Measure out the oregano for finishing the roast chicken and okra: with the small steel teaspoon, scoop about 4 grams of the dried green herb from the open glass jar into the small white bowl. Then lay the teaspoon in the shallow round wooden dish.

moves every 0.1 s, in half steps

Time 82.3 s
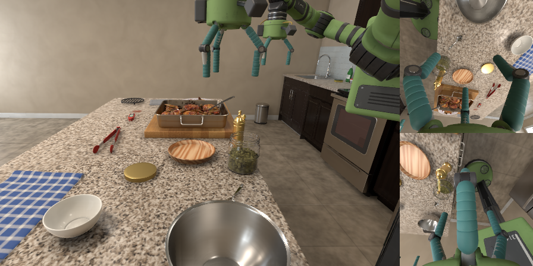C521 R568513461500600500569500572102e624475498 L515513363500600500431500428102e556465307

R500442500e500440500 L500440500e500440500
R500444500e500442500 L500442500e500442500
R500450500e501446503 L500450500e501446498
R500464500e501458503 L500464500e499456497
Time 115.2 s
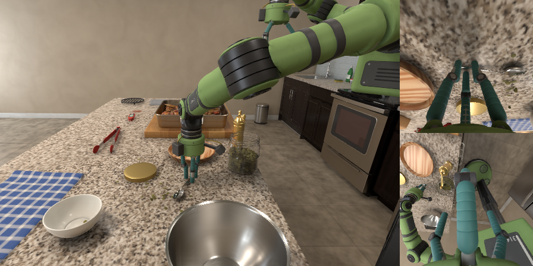C521 R568502461500600500569500572102e624463499 L495599403500600500521500402023e523510347

hold
hold
hold
L500492500
L500480500
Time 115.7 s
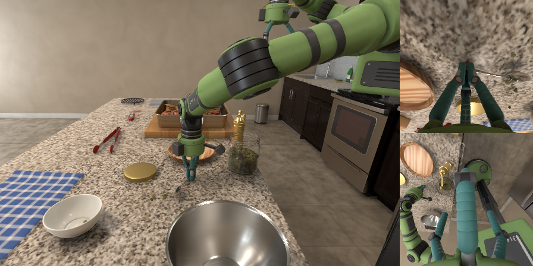C521 R568502461500600500569500572102e624463499 L495599403500600500521500402005e523510347

L500458500
L501434498
L501430498
L500448500
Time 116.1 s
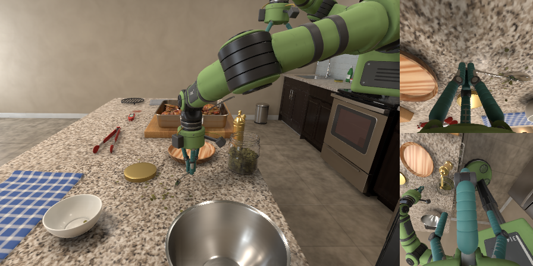C521 R567502461500600500569500572102e624463499 L495592403500600500521500402005e522506345

hold
hold
L500498500
hold
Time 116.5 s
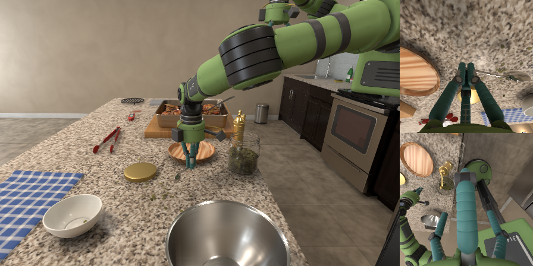C521 R568502461500600500569500572102e624463499 L495588403500600500521500402005e522505344

hold
L501502498504500506500
L500506500510498514500
L498512499519496529500
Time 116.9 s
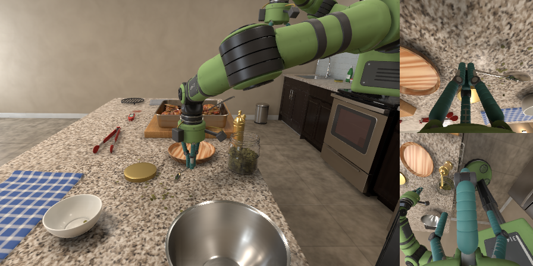C521 R568502461500600500569500572102e624463499 L495588403499600501521501402005e522505343

L498516499527496540500
L498518499535494550500
L500520500539494555500
L501520503541494556500
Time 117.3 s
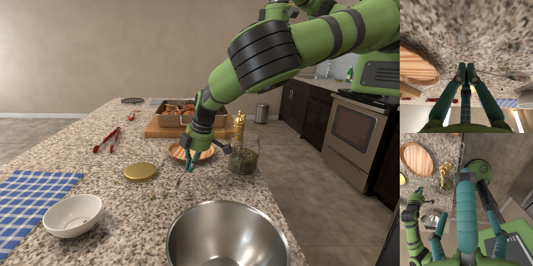C521 R568502461500600500569500572102e624463499 L495591403474595516522522405005e526505334

L501520503538494553500
L502518505532496544500
L500518504526498533500
L500514504517498522500
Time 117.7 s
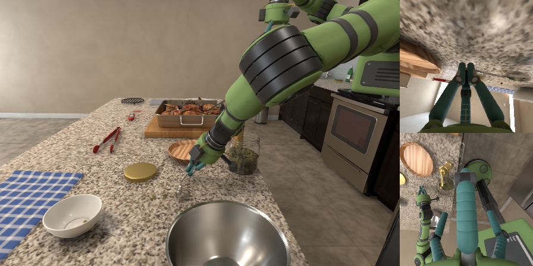C521 R568502461500600500569500572102e624463499 L495594403451582531516543411005e529508328

L499514502510500512500
hold
L500504500501500503526
hold
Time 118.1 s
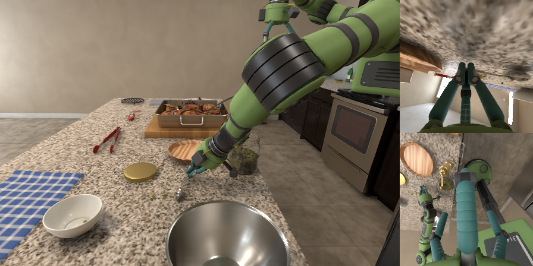C521 R568502461500600500569500572102e624463499 L495596403447577535513548413011e530510328

hold
hold
hold
L498502499494500493500
